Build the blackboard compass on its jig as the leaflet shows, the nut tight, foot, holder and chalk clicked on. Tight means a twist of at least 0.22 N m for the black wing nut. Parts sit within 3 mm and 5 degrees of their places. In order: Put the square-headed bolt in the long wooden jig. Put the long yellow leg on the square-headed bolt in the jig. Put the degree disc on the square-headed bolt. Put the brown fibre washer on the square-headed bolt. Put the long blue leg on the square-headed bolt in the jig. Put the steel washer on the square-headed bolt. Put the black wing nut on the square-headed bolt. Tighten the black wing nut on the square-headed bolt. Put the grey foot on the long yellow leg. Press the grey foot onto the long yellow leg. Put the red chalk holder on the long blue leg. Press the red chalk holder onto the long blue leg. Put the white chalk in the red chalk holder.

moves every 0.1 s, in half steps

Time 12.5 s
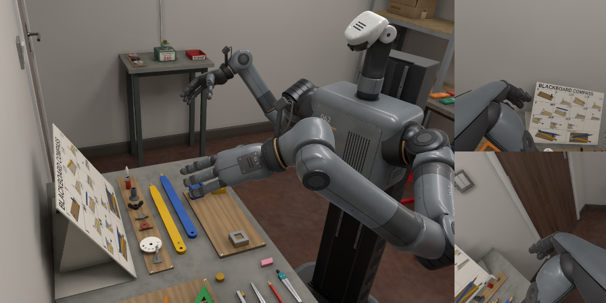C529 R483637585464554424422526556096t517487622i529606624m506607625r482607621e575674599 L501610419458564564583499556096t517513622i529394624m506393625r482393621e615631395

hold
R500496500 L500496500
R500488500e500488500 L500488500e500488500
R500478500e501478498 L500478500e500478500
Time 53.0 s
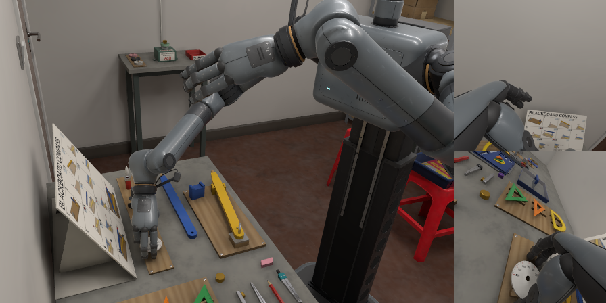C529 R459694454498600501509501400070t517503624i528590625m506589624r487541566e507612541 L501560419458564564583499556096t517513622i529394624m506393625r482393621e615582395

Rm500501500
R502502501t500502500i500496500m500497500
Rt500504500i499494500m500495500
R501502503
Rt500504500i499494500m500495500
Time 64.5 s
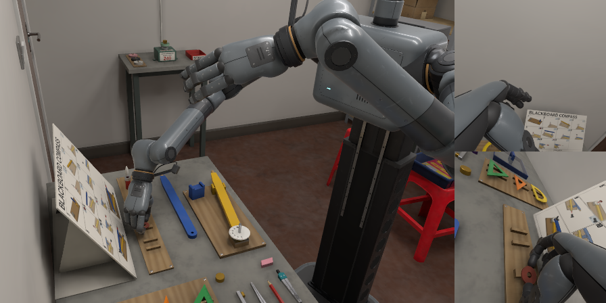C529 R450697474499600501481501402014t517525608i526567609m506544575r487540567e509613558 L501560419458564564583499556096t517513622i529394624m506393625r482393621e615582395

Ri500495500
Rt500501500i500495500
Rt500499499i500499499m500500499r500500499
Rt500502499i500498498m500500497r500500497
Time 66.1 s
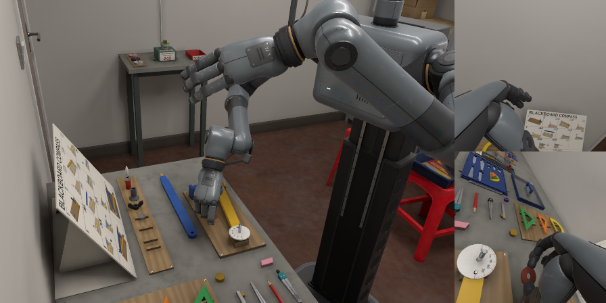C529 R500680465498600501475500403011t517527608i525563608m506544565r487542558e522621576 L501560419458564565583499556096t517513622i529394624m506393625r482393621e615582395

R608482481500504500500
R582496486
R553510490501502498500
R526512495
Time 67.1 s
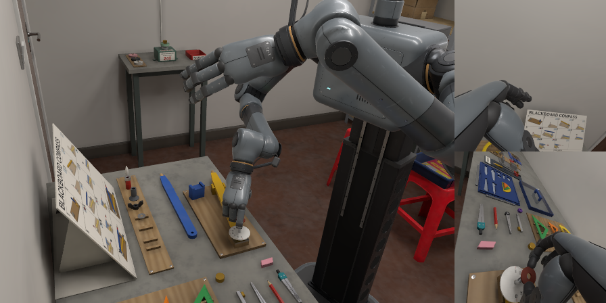C529 R519679462499600501472501404011t517527608i525563608m506544565r487542558e530628574 L501560419458564564583499556096t517513622i529394624m506393625r482393621e615582395

R498500499503500499500
R499504497510500497500
R501506496517500496500
R501504496519500496500
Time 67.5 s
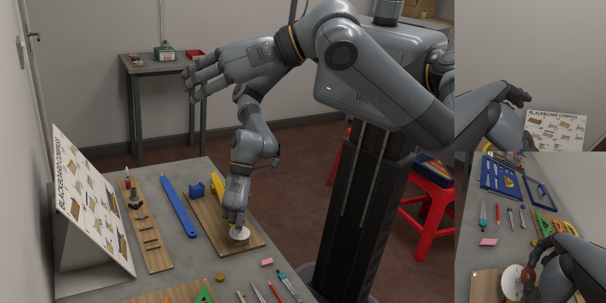C529 R519680462501600510472509404011t517527608i525563608m506544565r487542558e528628571 L501560419458564564583499556096t517513622i529394624m506393625r482393621e615582395

R501506498514500497500
R501508498
R502510501
R502510501i500497500
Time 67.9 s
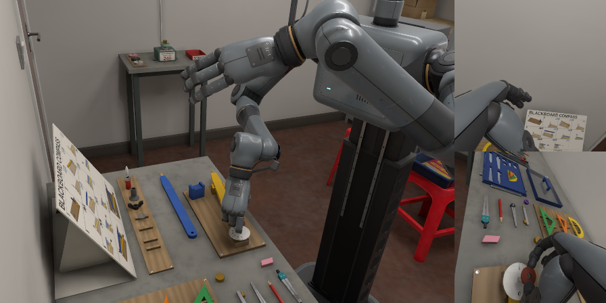C529 R520682462502599514472514405011t517527608i525563608m506544565r487542558e527628568 L501560419458564564583499556096t517513622i529394624m506393625r482393621e615582395

R500510500
R500512500
R500512500
R500510500t501503498
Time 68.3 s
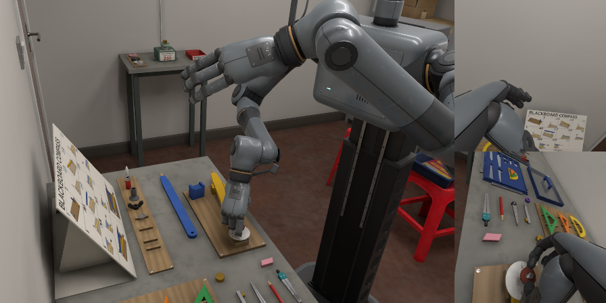C529 R520684462502599514472514405010t517527608i525564610m506544565r487542558e528629568 L501560419458564564583499556096t517513622i529394624m506393625r482393621e615582395

R500510500t501502499i500497499m500500501r500500501
R500512500m500500502r500500502
R500512500
R500512500m500500502r500499502
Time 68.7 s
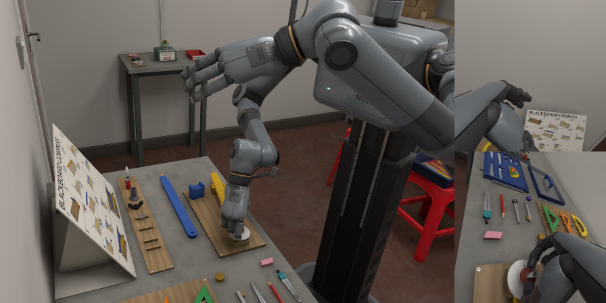C529 R519687462502599514472514405011t517527608i525564610m506544567r487542560e528629568 L501560419458564564583499556096t517513622i529394624m506393625r482393621e615582395

R500508500
hold
hold
Rt500501499i500498499
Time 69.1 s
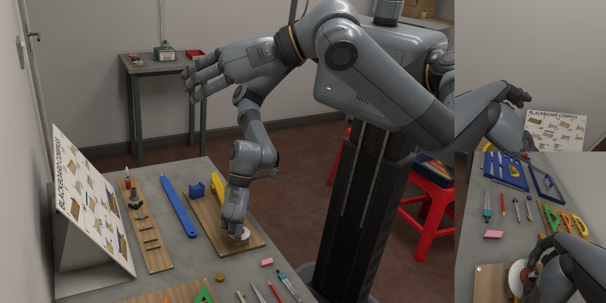C529 R519688462502599514472514405011t517527608i525564610m506544568r487541561e529629568 L501560419458564564583499556096t517513622i529394624m506393625r482393621e615582395

R500498500i500499500
R500496500t500499500i500501500
R500494500t500498500i500502500
R500488500t500497500i500503500
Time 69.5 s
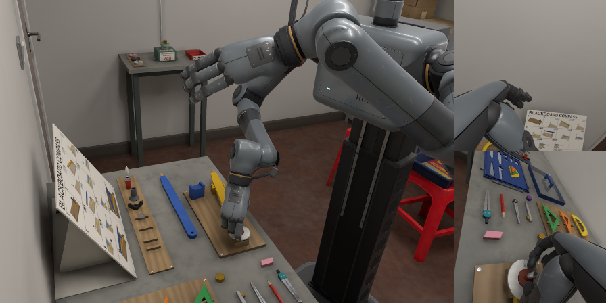C529 R519687462502599514472514405013t517526608i526565610m506544568r487541561e528629568 L501560419458564564583499556096t517513622i529394624m506393625r482393621e615582395

R500480500t500494500i501507499m500500503r500500502
R501474498t500496500m500500505r500499504
R499474497t500498500m500500505r500499505
R498484499i500501500m500500504
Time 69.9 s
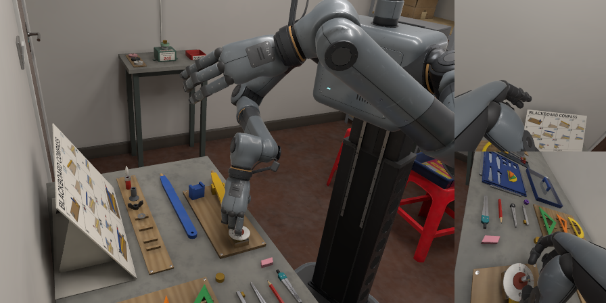C529 R519682461502599514472514405020t517521608i526571609m506544573r487540565e527628568 L501560419458564564583499556096t517513622i529394624m506393625r482393621e615582395

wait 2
Rr500500501
Rt500498503i500504505m500500504
Rt499490512i501514514m500505523
Rt499476515i502527515m500524542
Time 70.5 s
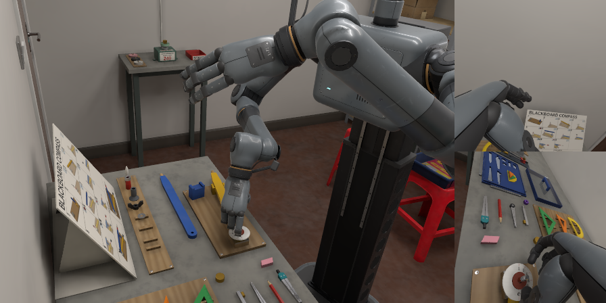C529 R519681461502599514472514405022t517520610i526574613m506544577r487540567e527628568 L501560419458564564583499556096t517513622i529394624m506393625r482393621e615582395

Rt500471510i502529507m500555543
Rt501477502i502518500m500556526
Rt501488499i501508499m500537507
Rt500495499m500517499
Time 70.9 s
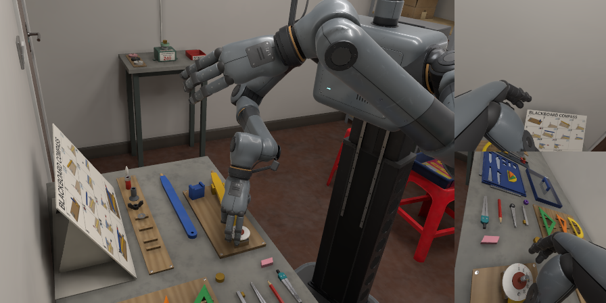C529 R519681461502599514472514405096t517489622i529606623m506601625r487540567e527628568 L501560419458564564583499556096t517513622i529394624m506393625r482393621e615582395

hold
Rm500503500
hold
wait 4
R478500517499512502500t500511502i500495501m500495500
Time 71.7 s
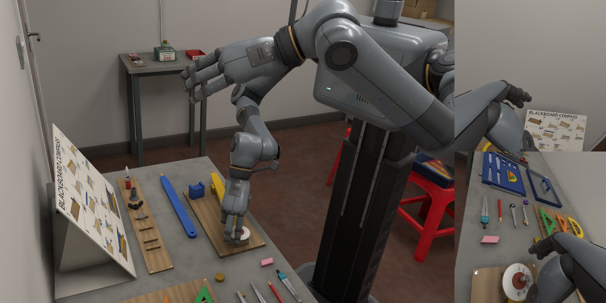C529 R519681461502599514472514405096t517487622i529605624m506607625r487540567e527628568 L501560419458564564583499556096t517513622i529394624m506393625r482393621e615582395

R456500537499524504500t500517502i499490501m500489500
R436500557495536507500t500516501i499490500m500488500
R418498569495544509500t500511500i499492499m500488500
R411500577497550507500t500511500i499492499m500488500
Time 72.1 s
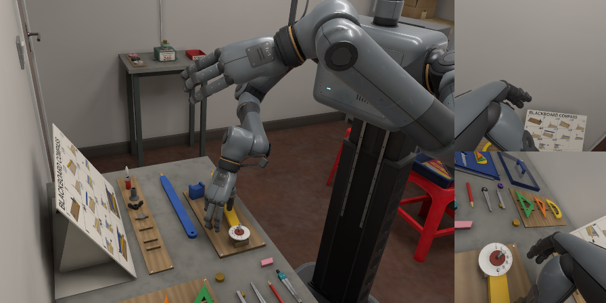C529 R506681472501599511449510415071t517505624i528592625m506594625r487540567e531627577 L501560419458564564583499556096t517513622i529394624m506393625r482393621e615582395

R406502578496552509500t500510500i499489500m500488500e523490545
R406502578496552509500t500509500i499489500m500488500
R406502578496552509500t500504500i499489500m500488500
R414508574495548509500t500502500i500495500m500495500
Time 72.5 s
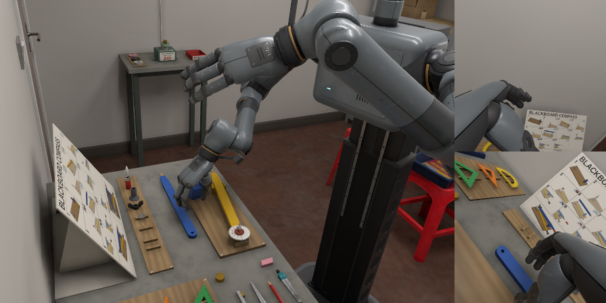C529 R485681490499600507419503441047t517515624i526579625m506579625r487540567e536625585 L501560419458564564583499556096t517513622i529394624m506393625r482393621e615582395

R423516567495542507500t500502500i500495500m500495500
R449532545498528506500t500503500
R478542517500512504500t500503500m500498500
R496530505t500503499i500497499m500498499r500500499
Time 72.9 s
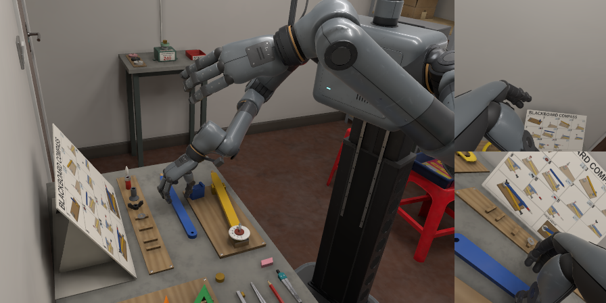C529 R473688500496600505408499460040t517518624i526575625m506574625r487540567e540627586 L501560419458564564583499556096t517513622i529394624m506393625r482393621e615582395

R500510500t500502500i500499500m500499500r500501500
R503502499500500500500m500501500
Rm500501500
hold
Rr500499500
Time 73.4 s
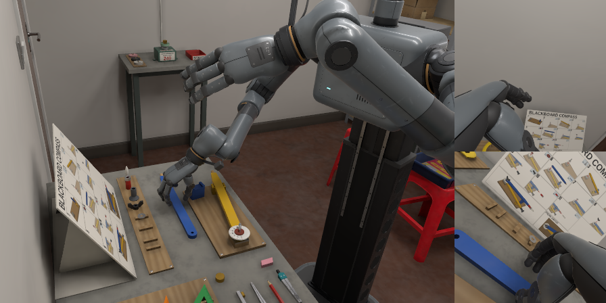C529 R473689500496600505408498460038t517520624i526574625m506574624r487541567e541628585 L501560419458564564583499556096t517513622i529394624m506393625r482393621e615582395

hold
hold
R499512502501500498500
R499526504e495502496
R499530502501500498500
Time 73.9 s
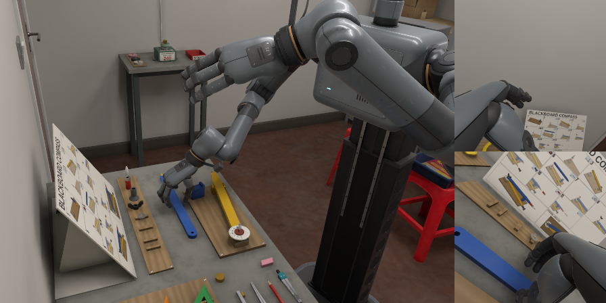C529 R473691500497600506408499460038t517520624i526574625m506574624r487540567e540628585 L501560419458564564583499556096t517513622i529394624m506393625r482393621e615582395

R499526502
R500514500
R500504500
hold
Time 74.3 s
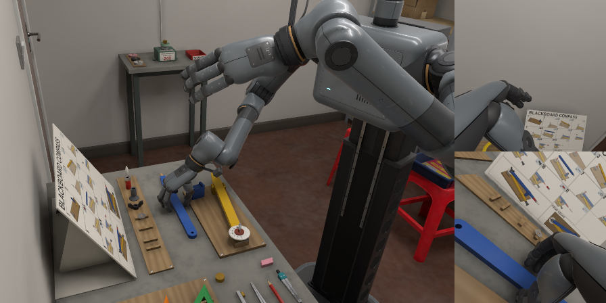C529 R473695500497600506408500460038t517520624i526574625m506574624r487540567e541629584 L501560419458564564583499556096t517513622i529394624m506393625r482393621e615582395

hold
Rt500503500i500497500m500498501
Rt500505500i499494500m500496501
Rt500505500m500495500
Rt500505500i499494500m500494500
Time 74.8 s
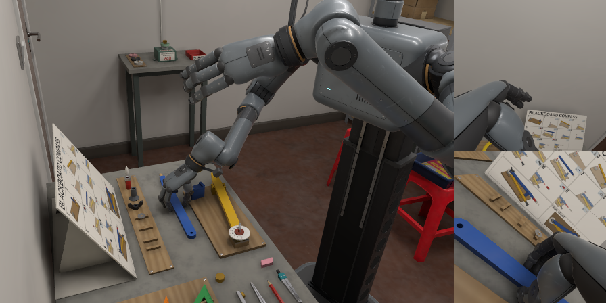C529 R473695500497600506408500460029t517524624i525568625m506570625r487540567e541629584 L501560419458564564583499556096t517513622i529394624m506393625r482393621e615582395

Rt500505500i499494500m500494500
Rt499500500i500496500m500495500
Rt500501499m500499499
Rt501512497i500494498m500496498r500501499
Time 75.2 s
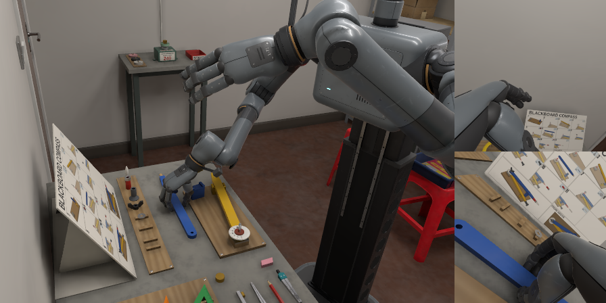C529 R473695500497600506408500460026t517524624i525565625m506566625r487540567e541629584 L501560419458564564583499556096t517513622i529394624m506393625r482393621e615582395

Rt502523494i499490497m500492497r500500497
Rt503528491i499487496m500489496
Rr500500497
Ri499485495m500488495r500500497
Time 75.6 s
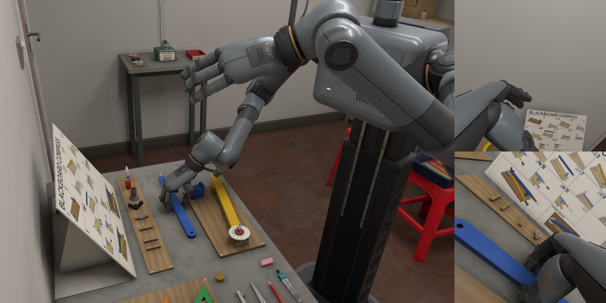C529 R473695500497600506408500460022t517527623i525565625m506566624r487540563e541629584 L501560419458564564583499556096t517513622i529394624m506393625r482393621e615582395

Rm500487495r500500497
Rr500500497
hold
R500496500t503526491m500488495r500501497
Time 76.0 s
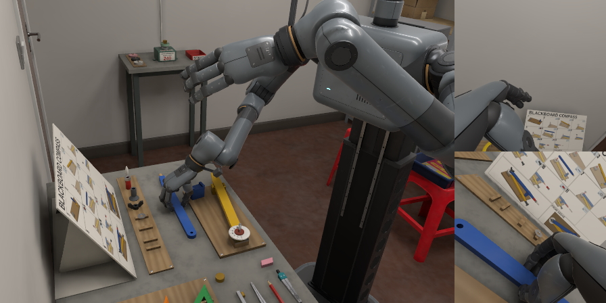C529 R473695500497600506408500460022t517527623i525565625m506566624r487540560e541629584 L501560419458564564583499556096t517513622i529394624m506393625r482393621e615582395

R500480500
R505460498
R524440492500498500500r500501498
R548428486501492498500
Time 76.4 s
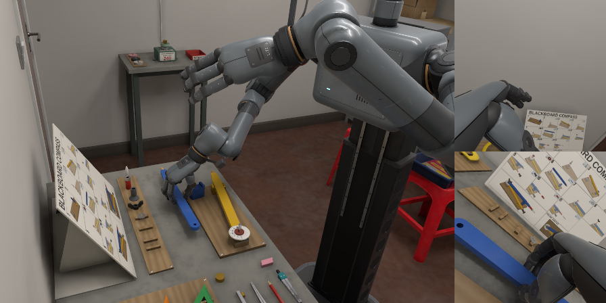C529 R477685499497600506409500459022t517527623i525565625m506566624r487542557e541627586 L501560419458564564583499556096t517513622i529394624m506393625r482393621e615582395

R570428479501488498500e505488521
R583434472500488500500e507492515
R590448470500486500500
R586462471500486500500
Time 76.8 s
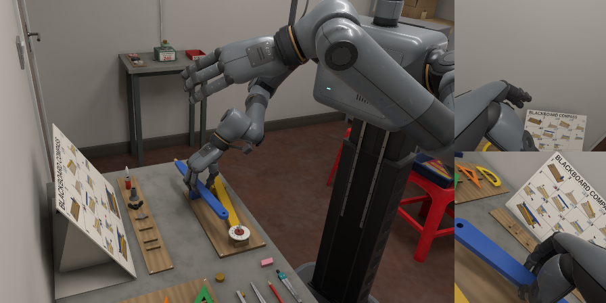C529 R495672493496600505413499450022t517527623i525565625m506566624r487542556e543626590 L501560419458564564583499556096t517513622i529394624m506393625r482393621e615582395

R566488478501490498500
R542510486501494498500
R520514493
hold
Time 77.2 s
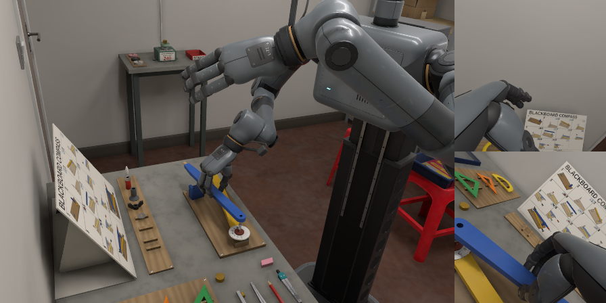C529 R503673490497600506415500447022t517527623i525565625m506566624r487542556e545627589 L501560419458564564583499556096t517513622i529394624m506393625r482393621e615582395

hold
hold
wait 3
R500502500
R500506500501500503500
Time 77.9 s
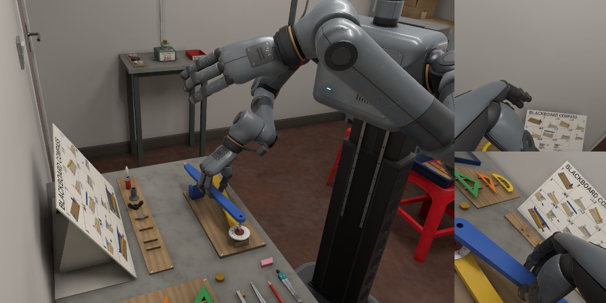C529 R503674490497600505415500447022t517527623i525565625m506566624r487542556e545628589 L501560419458564564583499556096t517513622i529394624m506393625r482393621e615582395

R502510501500500504500
R502510501
R502512501t504526491r500501500
R500510500
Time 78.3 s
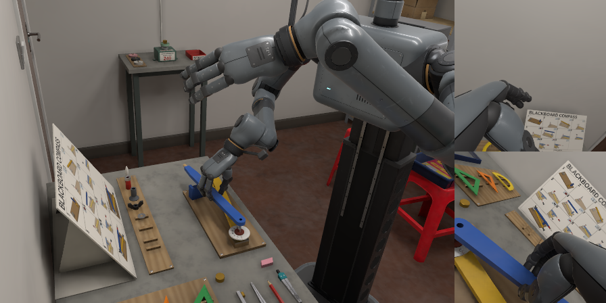C529 R503676490495600506415499447022t517527623i525565625m506566624r486542556e546628589 L501560419458564564583499556096t517513622i529394624m506393625r482393621e615582395

R500510500
R500512500
R500512500
R500510500
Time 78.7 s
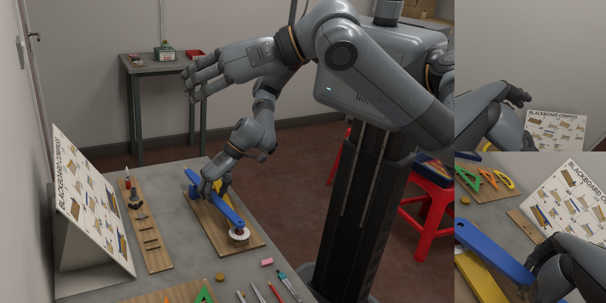C529 R503679490495600506415499447022t517527623i525565625m506566624r486543556e547628589 L501560419458564564583499556096t517513622i529394624m506393625r482393621e615582395

R500510500
R502510501
R502510501
R500510500
